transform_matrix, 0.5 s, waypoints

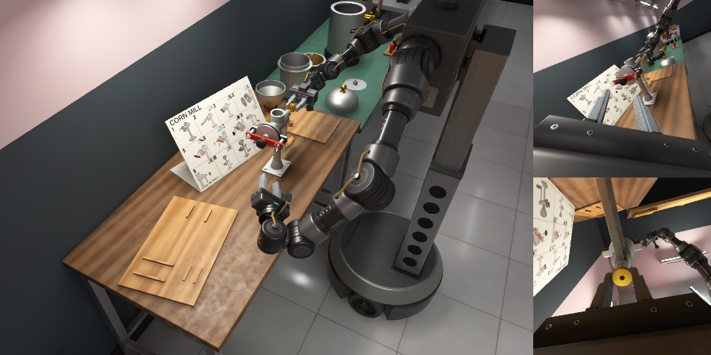R 487 133 220, -1 100 0, -100 -1 0, 31. L 343 584 264, 51 -86 0, -63 -37 -68, 42. Base. Camera -94 1375 1155, 35 -63 -69, -87 -49 -1
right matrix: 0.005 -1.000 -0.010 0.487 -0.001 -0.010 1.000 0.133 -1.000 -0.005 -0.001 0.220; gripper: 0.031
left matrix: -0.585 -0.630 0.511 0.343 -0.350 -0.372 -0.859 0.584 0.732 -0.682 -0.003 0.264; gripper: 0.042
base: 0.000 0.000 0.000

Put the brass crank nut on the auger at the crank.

right matrix: 0.005 -1.000 -0.005 0.487 0.000 -0.005 1.000 0.146 -1.000 -0.005 0.000 0.220; gripper: 0.020
left matrix: -0.585 -0.630 0.511 0.342 -0.351 -0.372 -0.859 0.584 0.731 -0.682 -0.003 0.265
